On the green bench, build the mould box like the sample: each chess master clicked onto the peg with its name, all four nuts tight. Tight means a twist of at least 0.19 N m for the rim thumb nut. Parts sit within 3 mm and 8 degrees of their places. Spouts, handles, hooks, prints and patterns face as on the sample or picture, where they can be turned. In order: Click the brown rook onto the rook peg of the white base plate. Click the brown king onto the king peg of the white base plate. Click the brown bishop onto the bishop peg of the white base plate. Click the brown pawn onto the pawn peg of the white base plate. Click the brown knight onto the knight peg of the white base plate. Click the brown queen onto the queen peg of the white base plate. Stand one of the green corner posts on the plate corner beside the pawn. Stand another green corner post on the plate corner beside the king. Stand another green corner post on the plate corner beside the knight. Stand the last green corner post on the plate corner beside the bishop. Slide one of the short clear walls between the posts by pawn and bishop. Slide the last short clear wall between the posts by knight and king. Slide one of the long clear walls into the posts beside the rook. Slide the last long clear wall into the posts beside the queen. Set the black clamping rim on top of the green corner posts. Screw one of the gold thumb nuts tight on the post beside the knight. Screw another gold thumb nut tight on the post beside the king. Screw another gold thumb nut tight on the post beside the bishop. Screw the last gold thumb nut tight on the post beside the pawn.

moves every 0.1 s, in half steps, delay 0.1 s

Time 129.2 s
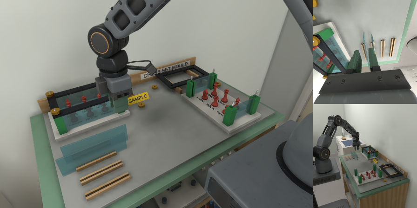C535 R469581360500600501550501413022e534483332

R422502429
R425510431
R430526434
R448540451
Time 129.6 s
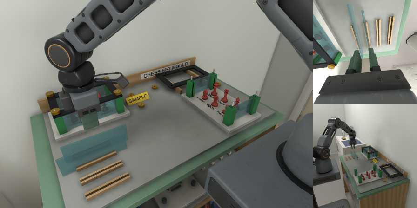C535 R452584344500600500551500414022e524491326

R469546474
R489536491
R498516499
hold
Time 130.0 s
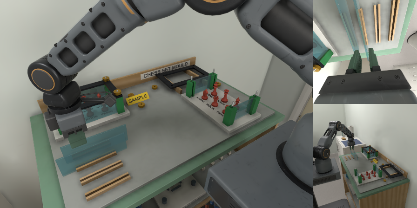C535 R448591341500600500551500414022e520497325

hold
hold
R497512498
R491524495
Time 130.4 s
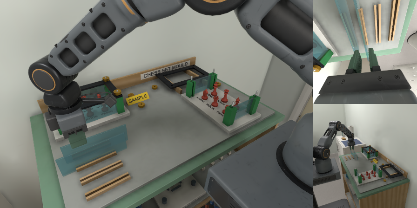C535 R448592341500600500551500414022e519497325

R490528494
R491526495
R495524497
R498522499
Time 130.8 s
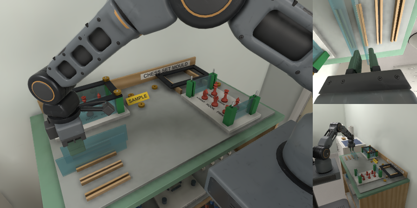C535 R446598340500600500551500414022e517502325

R500522500
R500520500
hold
hold
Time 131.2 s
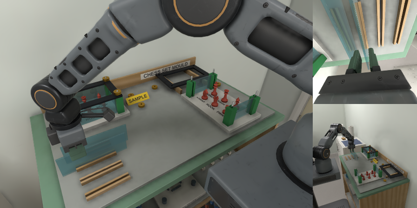C535 R446602340500600500551500414022e515504325

R500500500
hold
R500500500501500498478
hold
hold
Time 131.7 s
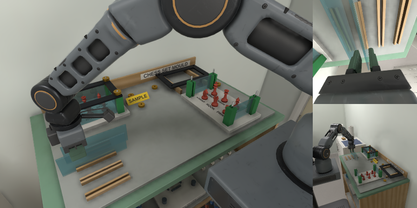C535 R446602340500600500551500414022e515504325

hold
hold
hold
R502496501
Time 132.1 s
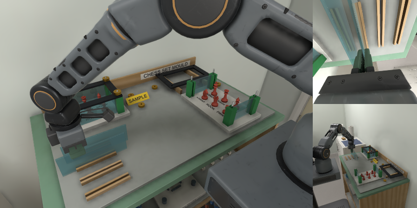C535 R446602340500600500551500414004e515504325

R502476501499498502500
R503448502499494502500
R515422507500488500500
R529408513501480498500
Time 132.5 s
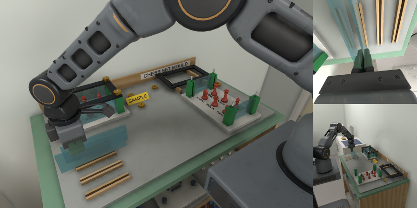C535 R447594340500600500554500416004e519497325

R551410524501474498500
R570424536500468500500
R584446542500464500500
R593462548501464498500
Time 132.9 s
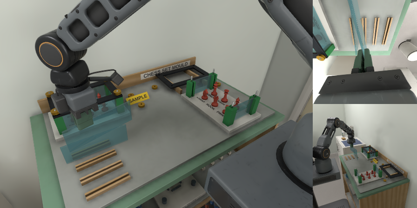C535 R459576346499600500570500429004e533482326

R596476550501462498500
R598486551501460498500
R598494551501462498500
R596498550501462498500
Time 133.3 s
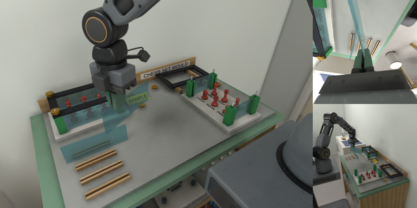C535 R480571356500600500588500452004e547473328

R598500551501460498500
R598500551501460498500
R598502551501462498500
R598502551501462498500
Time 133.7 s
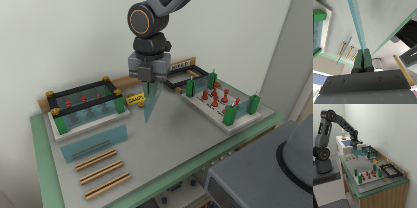C535 R501571367500600500598500480004e559468329

R598502551500462500500
R598500551500462500500
R598500551501460498500
R596500550502460497500
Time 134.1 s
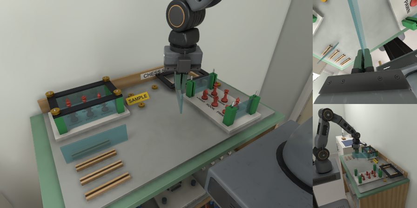C535 R523571377499600500600501509004e568466329

R598500551503462499500
R598502551501462498500
R595504551501462498500
R588510547501464498500
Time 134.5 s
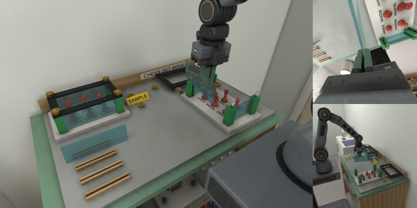C535 R544571388500600500593500537004e574465331

R557526530501476498500
R520540513
R502532504
hold
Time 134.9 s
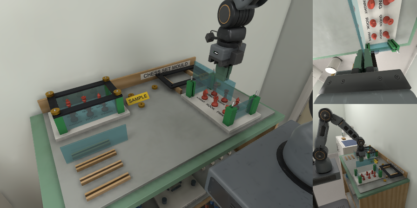C535 R554577393500600500587500550004e574467336

hold
hold
R500502500
R501504498501498503500
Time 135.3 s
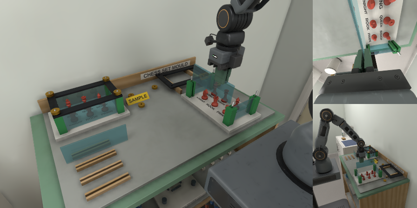C535 R554578393500600500587500550004e574467336

R501506498
R501506498
R501506498499500502500
R501508498
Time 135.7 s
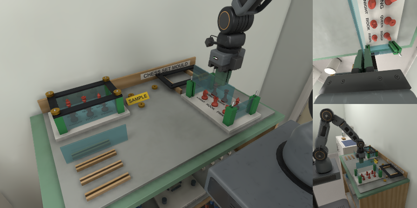C535 R554579392498600500586501551004e574467337

R502510501
R499510502
R499510502
R500508500
